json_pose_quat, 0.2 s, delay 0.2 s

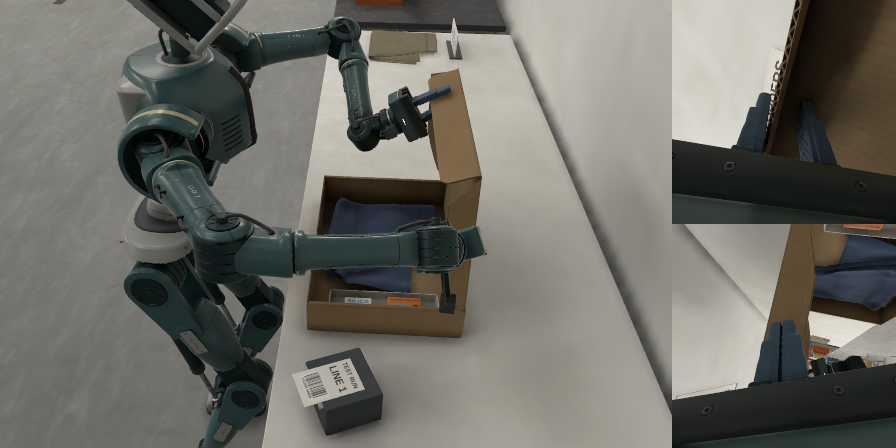R 567 -317 1099, 27 73 -62, -91 -1 -41, 0. L 575 108 1182, 87 2 49, 49 0 -87, 26. Base. Camera 409 -1174 1811, -5 79 -61, 100 7 1
{"right": {"position": [0.567, -0.317, 1.099], "rotation": [0.411, -0.698, 0.569, 0.140], "gripper": 0.000}, "left": {"position": [0.575, 0.108, 1.182], "rotation": [0.614, -0.362, 0.354, -0.606], "gripper": 0.026}, "base": [0.000, 0.000, 0.000]}

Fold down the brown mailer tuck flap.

{"right": {"gripper": 0.005}, "left": {"position": [0.569, 0.108, 1.190], "rotation": [0.561, -0.438, 0.431, -0.554], "gripper": 0.042}}
